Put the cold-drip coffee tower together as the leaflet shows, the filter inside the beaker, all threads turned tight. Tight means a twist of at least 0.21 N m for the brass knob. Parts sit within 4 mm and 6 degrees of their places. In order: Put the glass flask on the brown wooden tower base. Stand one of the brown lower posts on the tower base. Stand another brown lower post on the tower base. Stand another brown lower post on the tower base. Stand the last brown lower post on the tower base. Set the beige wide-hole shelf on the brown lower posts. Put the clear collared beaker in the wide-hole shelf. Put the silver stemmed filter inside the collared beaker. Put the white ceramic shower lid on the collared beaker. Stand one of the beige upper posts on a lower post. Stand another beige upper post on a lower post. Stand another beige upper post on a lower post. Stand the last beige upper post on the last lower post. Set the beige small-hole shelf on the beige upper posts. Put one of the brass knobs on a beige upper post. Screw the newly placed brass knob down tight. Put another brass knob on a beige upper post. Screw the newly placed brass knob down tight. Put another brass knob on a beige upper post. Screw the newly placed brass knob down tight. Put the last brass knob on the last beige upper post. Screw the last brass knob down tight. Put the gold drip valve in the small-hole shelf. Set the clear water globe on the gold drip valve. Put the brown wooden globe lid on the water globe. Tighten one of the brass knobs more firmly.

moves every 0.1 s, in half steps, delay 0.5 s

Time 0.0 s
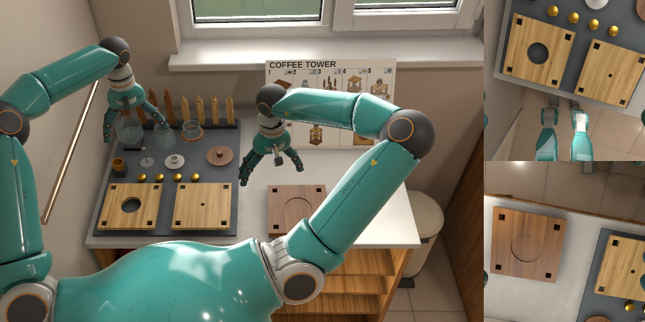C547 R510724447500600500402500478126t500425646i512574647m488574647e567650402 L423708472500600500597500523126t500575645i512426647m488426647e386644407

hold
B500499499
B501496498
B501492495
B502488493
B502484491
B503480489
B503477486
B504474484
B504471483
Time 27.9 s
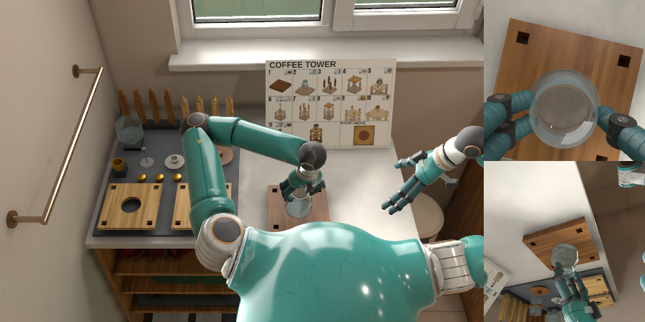C547 R588735444449584519465500406126t500425646i512574647m488574647e677714396 L532769466495596527599500516048t500534645i512467647m488469647e463711473

L470462512503504499500
L441472537506504497500t500496500i500504500m500504500
L421480556506504497500t500488500i500512500m500512500
L413484565508504498500t500488500i500512500m500512500
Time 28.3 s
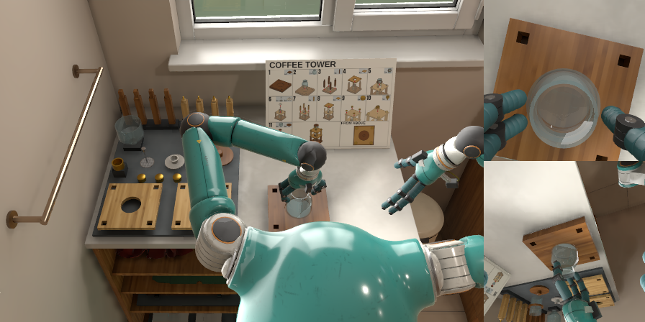C547 R588735444449584519465500406126t500425646i512574647m488574647e677714396 L532769466495596527599500516063t500541645i512460647m488460647e463711473

L412486567508502498500t500488500i500512500m500512500
L410486566507502500500t500496499i500504499m500504499e404494439
L410488566507502500500t500497500i500503500m500503500e417488432
L413492565508502498500t500496499i500503499m500504499
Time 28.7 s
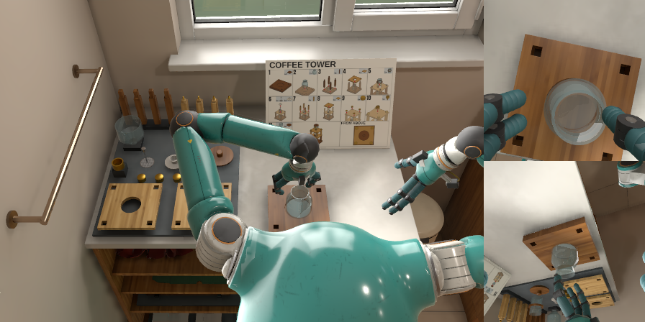C547 R589735444449584519465500406126t500425646i512574647m488574647e677714396 L525761469497596529599499514063t500540645i512460647m488461647e455707469

L412492567510502499500t500490497i500508498m500508498
L410492566510502499500t500498500i500502500m500502500
L410496566510502499500t500494499i500505499m500505499
L409498565512502500500t500505502i500498501m500497501
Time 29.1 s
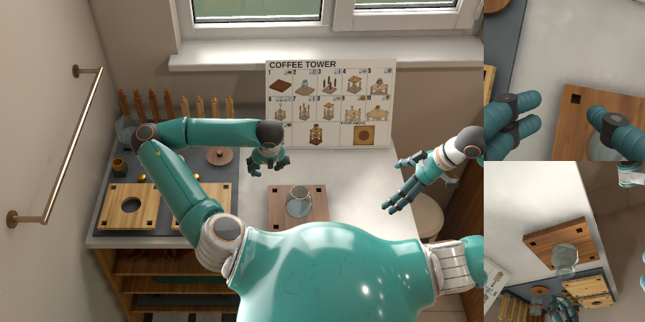C547 R588735444449584519465500406126t500425646i512574647m488574647e677714396 L506758483499594534599497512037t500527645i512473647m488473647e432706457

L410498563512500500500t500504501i500498501
L408498562513500501500m500497501
L406500561513502501500
L405502558513502501500
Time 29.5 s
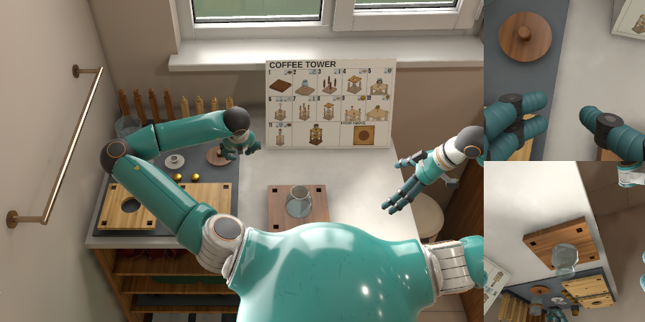C547 R588735444449584519465500406126t500425646i512574647m488574647e677715397 L486756497501592540599495510025t500521644i512478645m488479645e418705442

L406502556516500500500
L405502555518500501500
L401502553518500501500
L401502551520500502500
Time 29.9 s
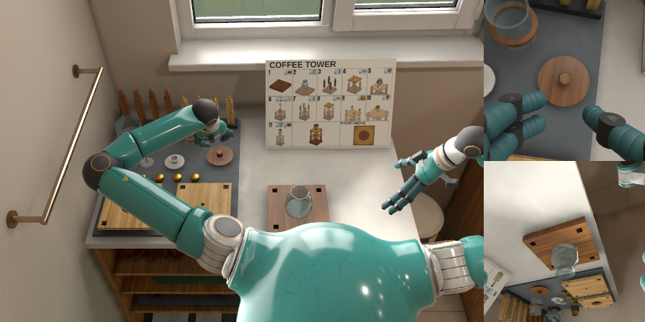C547 R588735444449584519465500406126t500425646i512574647m488574647e677715397 L466756511501588548599494509031t500524645i512477646m488477646e411704431

L399502550520500502500
L402500549520500502500
L400500548522500502500
L401500546522500502500
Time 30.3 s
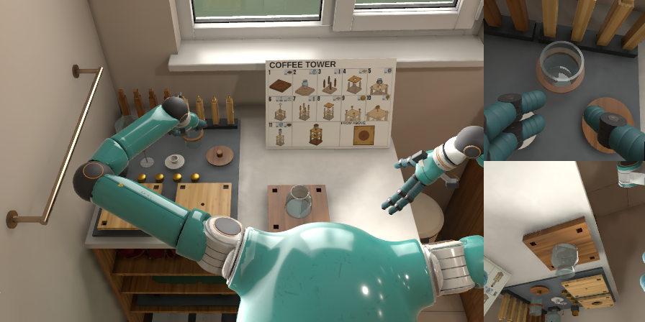C547 R588735444449584519465500406126t500425646i512574647m488574647e677715397 L444756523501582557600494507032t500525645i512476647m488476647e408704425

L398500547523500504500e504508514
L402500549525500505500
L406498549527500505500
L415504545527500505500
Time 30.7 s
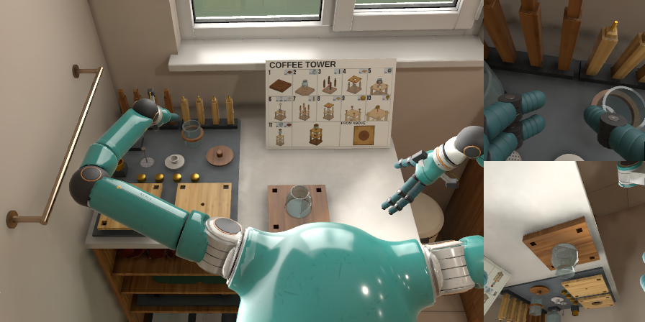C547 R588735444449584519465500406126t500425646i512574647m488574647e677715397 L422756534500573568600495506032t500525645i512476647m488476647e407704422

L442502535526500506500
L466504522520498505500
L485502510512498503500
hold
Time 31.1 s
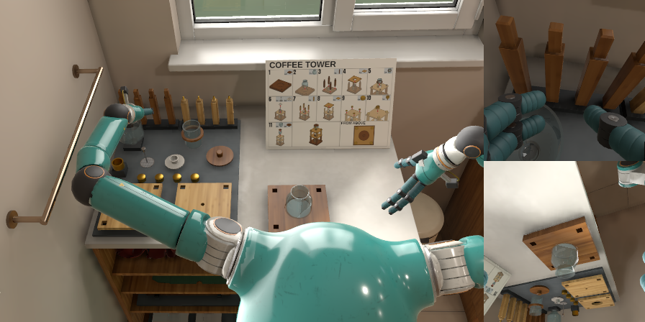C547 R588735444449584519465500406126t500425646i512574647m488574647e677714397 L400755544499561580600497504032t500525645i512476647m488476647e407707425

hold
hold
L502508513
L502514529
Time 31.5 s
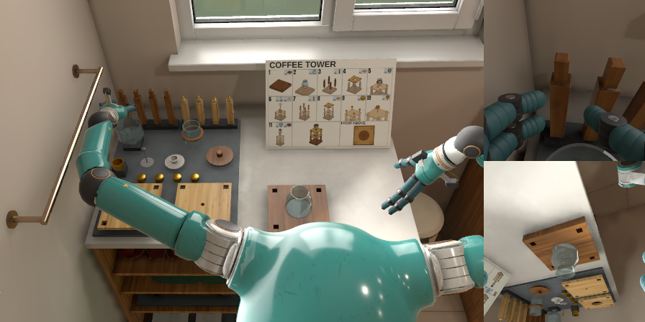C547 R588735444449584519465500406126t500425646i512574647m488574647e677715397 L387756552496546589600500504032t500525645i512476647m488476647e408715429

L501518538
L499518537500502500500
L500516532
L499514525
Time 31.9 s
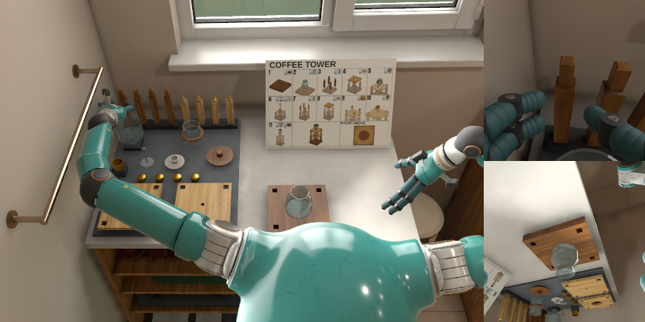C547 R588735444449584519465500406126t500425646i512574647m488574647e677714397 L386756552496544590600500505032t500525645i512476647m488476647e408715429

L501506514
L500502504
hold
Lt500497500i500504500m500504500
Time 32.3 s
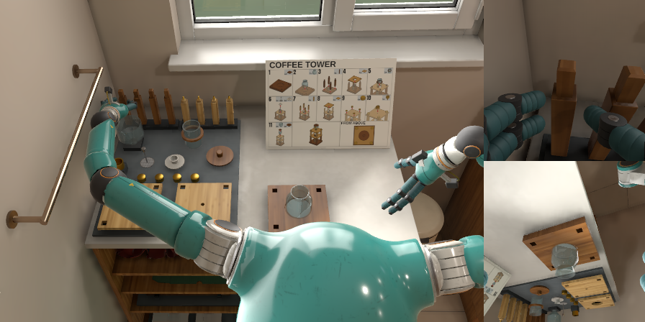C547 R588735444449584519465500406126t500425646i512574647m488574647e677714397 L386759559497544590600500504032t500525645i512476647m488476647e411722437

Lt500496500i500505500m500505500
Li500505500m500505500
Lt500496500i500505500m500505500
Lt500496500i500505500m500505500
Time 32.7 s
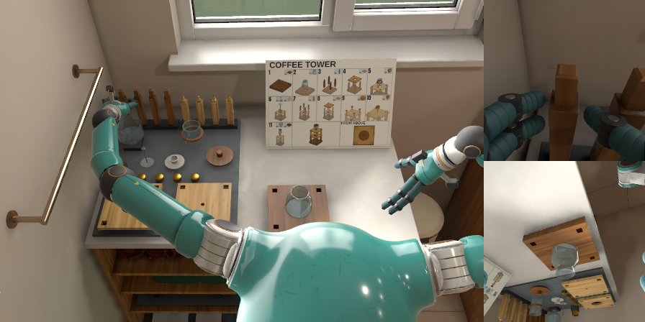C547 R588735444449584519465500406126t500425646i512574647m488574647e677714397 L386761563497544590600500504032t500525645i512476647m488476647e414726441

Lt500496500i500505500m500505500
Lt500501500i500505500m500501500
Lt500494498i500505498m500505498
Lt500481492i500513494m500514494
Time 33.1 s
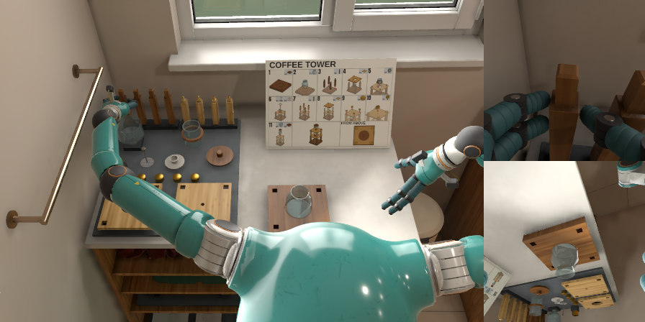C547 R588735444449584519465500406126t500425646i512574647m488574647e677714397 L386761563497544590600500504024t500521645i512481647m488481647e414726441

Lt500469484i500521489m500523489
Lt500468482i500523488m500525488
Li500524489
Lt500470483
hold
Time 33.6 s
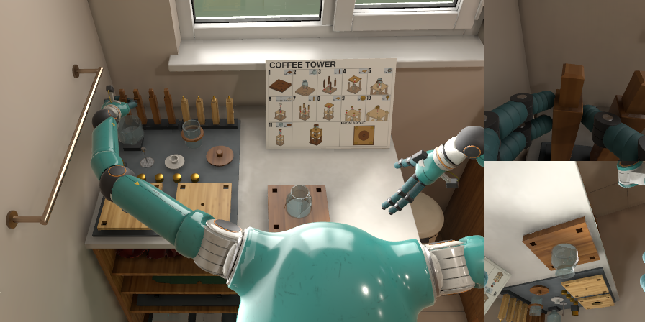C547 R588735444449584519465500406126t500425646i512574647m488574647e677714397 L386761563497544590600500504019t500521645i512485647m488483647e414725441

Li500524488
L500496500
L500480500
L501460498
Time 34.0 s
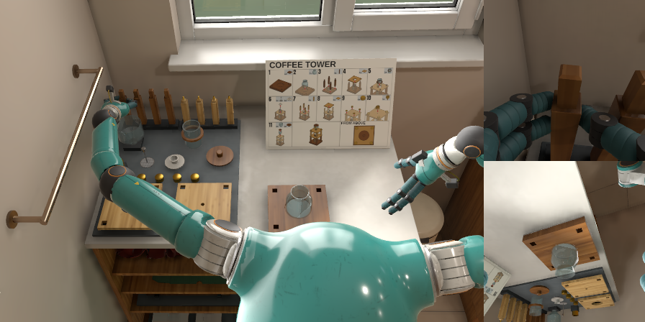C547 R588735444449584519465500406126t500425646i512574647m488574647e677714397 L386761563497544590600500504015t500517644i512485646m488484646e414726441

L502450497502498501500
L502448492503498502500
L515450479509500505500
L532452461512504507500
L553452445512510507500
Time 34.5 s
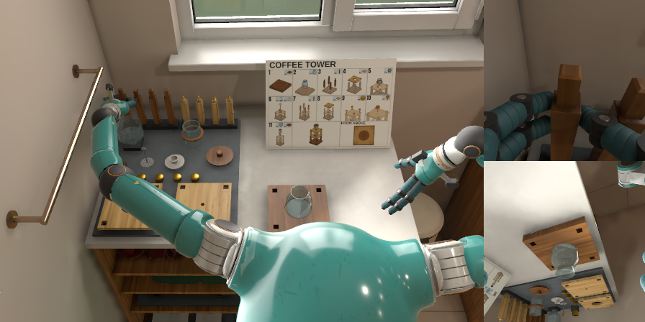C547 R588735444449584519465500406126t500425646i512574647m488574647e677714397 L386758563497544590600500504015t500517644i512485646m488484646e414725441

L570454439512516507500
L584458440510522506500
L592466443506524506500
L598472448503526506500
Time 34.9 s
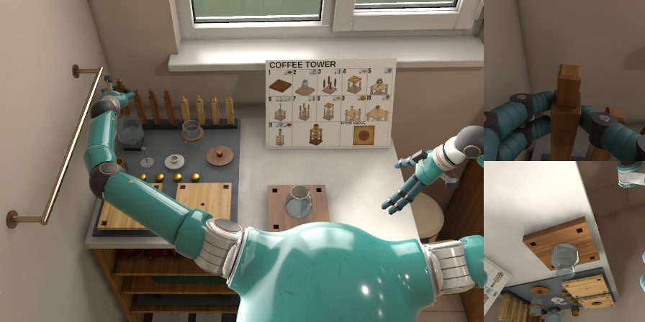C547 R588735444449584519465500406126t500425646i512574647m488574647e677714397 L389747560495539592600503504015t500517644i512485646m488484646e411717436

L604480454502528508500
L606486458503530506500
L607492461501532505500
L607498463499532506500
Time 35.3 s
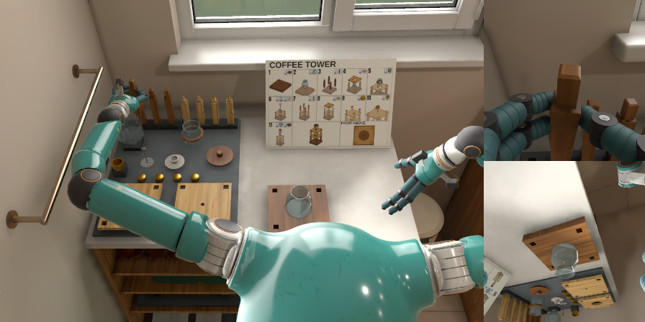C547 R588735444449584519465500406126t500425646i512574647m488574647e677714397 L404738547505532595599508492015t500517644i512485646m488484646e406705420

L607502468499532506500
L607508468499532506500
L606512470497532505500
L604514469497532505500
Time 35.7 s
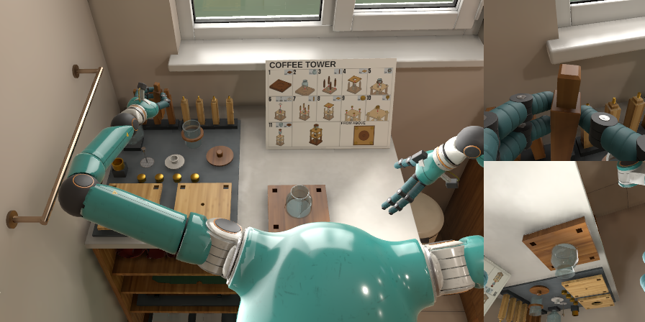C547 R588735444449584519465500406126t500425646i512574647m488574647e677715397 L426734537522531593595514473015t500517644i512485646m488484646e405699412

L604518469495532504500
L604520469495532504500
L602522469496532502500
L601524467495532501500
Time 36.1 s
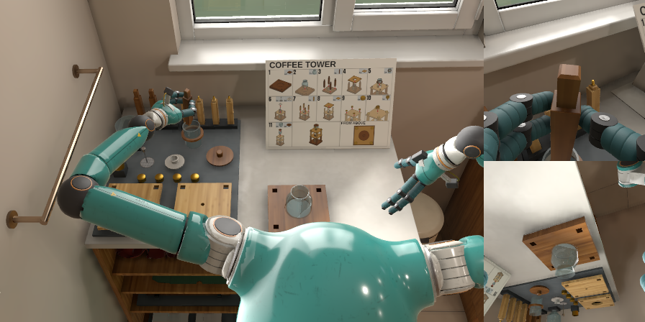C547 R588735444449584519465500406126t500425646i512574647m488574647e677714397 L450735530541534585586517451015t500517644i512485646m488484646e405699410

L601524462494532503500
L598524460494532503500
L597524457493532500500e518508545
L596522455491532499500e519506546
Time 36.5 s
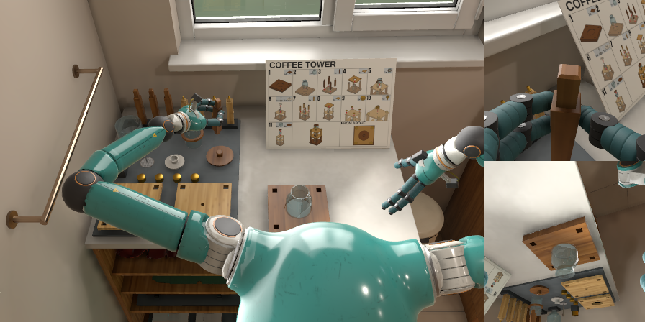C547 R588735444449584519465500406126t500425646i512574647m488574647e677714397 L473740523559538572571518432015t500517644i512485646m488484646e405701415

L597518450491532499500e523516551
L593520448491530499500e523518548
L594518451491528499500
L597514450489528498500
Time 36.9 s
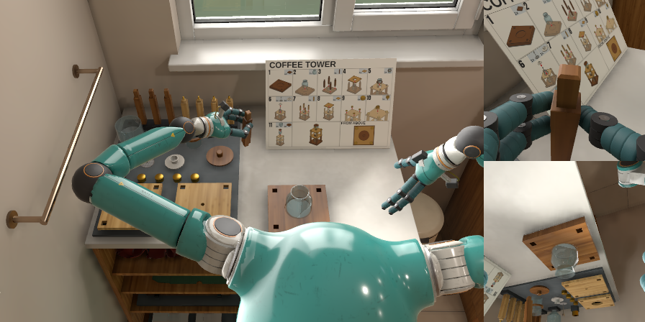C547 R588735444449584519465500406126t500425646i512574647m488574647e677714397 L495745515573542554553515416015t500517644i512485646m488484646e408704424

L596512452490528497500
L595510454491526495500
L591510460491524495500e552516558
L576508470492518498500e546514548
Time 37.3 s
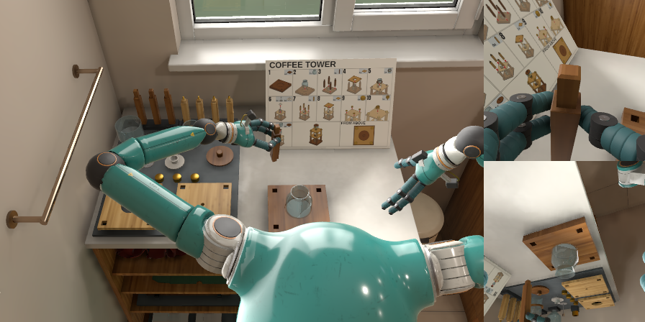C547 R588735444449584519465500406126t500425646i512574647m488574647e677714397 L516750504584544533532509406015t500517644i512485646m488484646e412707435

L553504480494512499500e538510534
Re501506503 L525502489497506498500
L506498497501502498500
L500504500
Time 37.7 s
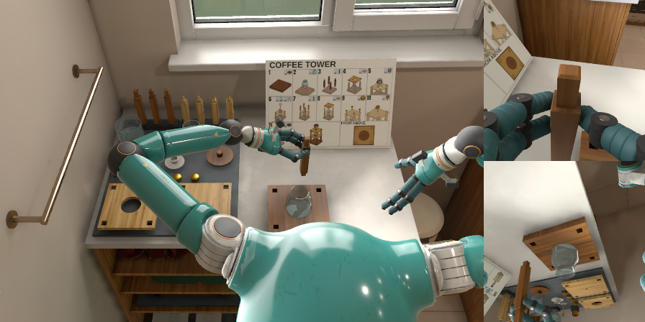C547 R588735444449584519465500406126t500425646i512574647m488574647e677714397 L538753494589543512512502401015t500517644i512485646m488484646e421711448

hold
L499502497
L496506486
L494512475
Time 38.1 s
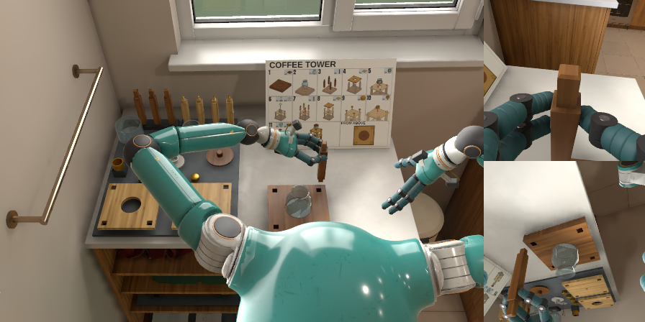C547 R588736444449584519465500406126t500425646i512574647m488574647e677714397 L547754490591542503504498400015t500517644i512485646m488484646e429713456

L491514472500498500500
L493514477
L497516489
L500518496
